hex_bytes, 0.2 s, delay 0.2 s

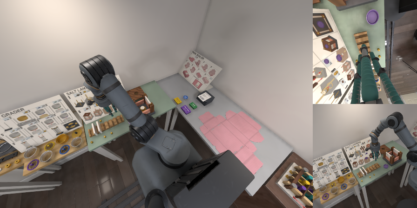R -337 688 424, 1 100 1, 87 0 -49, 33. Base. Camera 839, 0 81 59, 100 0 0

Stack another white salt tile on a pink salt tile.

5F36B28C38097F9803BE4800800800
